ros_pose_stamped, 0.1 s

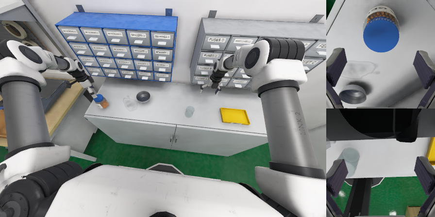R 680 -247 179, 0 0 -100, 0 -100 0, 96. L 595 573 168, 0 0 -100, 80 60 0, 96. Camera 127 10 767, 54 6 -84, 12 -99 0
right_pose: {position: {x: 0.6798, y: -0.2474, z: 0.1791}, orientation: {x: 1.000, y: 0.000, z: -0.001, w: 0.001}}
right_gripper: {position: 0.0960}
left_pose: {position: {x: 0.5946, y: 0.5730, z: 0.1683}, orientation: {x: 0.446, y: 0.895, z: 0.000, w: 0.001}}
left_gripper: {position: 0.0960}

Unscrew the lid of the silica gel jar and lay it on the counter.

right_pose: {position: {x: 0.6801, y: -0.2474, z: 0.1788}, orientation: {x: 1.000, y: 0.000, z: -0.001, w: 0.001}}
left_pose: {position: {x: 0.5945, y: 0.5730, z: 0.1626}, orientation: {x: 0.446, y: 0.895, z: -0.001, w: 0.001}}
